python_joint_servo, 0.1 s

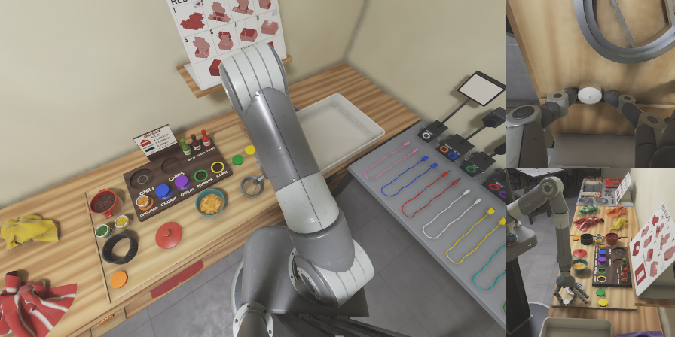R joints -35 49 -18 127 -11 3 -1, 468 64 37, 14 -20 -97, 83 56 0, 41, tips 0 -34 176, 30 125 157, 0 31 178, -30 124 157. Torso joints 869. Base. Camera 7 159 922, 51 2 -86, 4 -100 0
arm.servo_j([-0.610, 0.848, -0.310, 2.221, -0.196, 0.059, -0.023])
arm.gripper.move(0.041)
arm.move_thumb(0.000, -0.034, 0.176)
arm.move_index(0.030, 0.125, 0.157)
arm.move_middle(0.000, 0.031, 0.178)
arm.move_ring(-0.030, 0.124, 0.157)
torso.move(0.869)
base.move(0.000, 0.000, 0.000)

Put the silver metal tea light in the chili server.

arm.servo_j([-0.609, 0.847, -0.309, 2.221, -0.196, 0.058, -0.023])
arm.gripper.move(0.032)
arm.move_thumb(0.000, -0.028, 0.176)
arm.move_index(0.030, 0.125, 0.156)
arm.move_middle(0.000, 0.026, 0.178)
